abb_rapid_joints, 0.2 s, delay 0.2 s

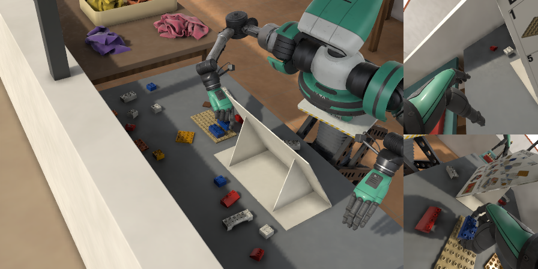R joints 125 105 -118 130 -68 65 121, 350 -278 50, -1 1 -100, 21 98 1, 37, tips 15 14 124, 16 85 125, 6 45 63, -10 43 56, -22 42 51. L joints 13 64 22 127 62 -88 24, 472 364 147, 0 1 -100, -100 0 0, 96, tips 15 12 123, 21 -106 124, 4 -106 125, -13 -107 122, -28 -104 102. Torso joints 150. Base. Camera 1455 724 1189, -54 -56 -63, -72 70 0
T_ROB_R: MoveAbsJ [125.1,104.8,-118.5,130.5,-67.5,65.0,121.2], vmax, fine, tool0;
T_ROB_R: g_MoveTo 36.5;
T_ROB_R: Set_thumb [15.4,13.6,124.2];
T_ROB_R: Set_index [16.0,85.0,124.9];
T_ROB_R: Set_middle [6.5,45.2,62.8];
T_ROB_R: Set_ring [-10.0,42.5,56.1];
T_ROB_R: Set_little [-21.7,41.6,50.7];
T_ROB_L: MoveAbsJ [12.9,63.5,22.5,127.4,62.0,-88.1,24.0], vmax, fine, tool0;
T_ROB_L: g_MoveTo 96.0;
T_ROB_L: Set_thumb [15.1,12.0,123.1];
T_ROB_L: Set_index [21.1,-105.6,124.2];
T_ROB_L: Set_middle [4.0,-106.2,125.3];
T_ROB_L: Set_ring [-12.5,-106.9,121.5];
T_ROB_L: Set_little [-28.1,-104.4,102.2];
Set_torso [149.7];
Set_base [0.0,0.0,0.0];

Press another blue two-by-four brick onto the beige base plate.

T_ROB_R: MoveAbsJ [123.2,102.9,-120.5,128.0,-67.7,61.9,118.5], vmax, fine, tool0;
T_ROB_R: g_MoveTo 21.3;
T_ROB_R: Set_thumb [20.1,58.9,109.0];
T_ROB_R: Set_index [20.9,34.1,107.9];
T_ROB_R: Set_middle [6.5,44.8,63.0];
T_ROB_R: Set_ring [-10.5,42.0,56.7];
T_ROB_R: Set_little [-21.4,41.6,50.7];
T_ROB_L: MoveAbsJ [12.8,63.5,22.6,127.5,62.0,-88.1,24.0], vmax, fine, tool0;
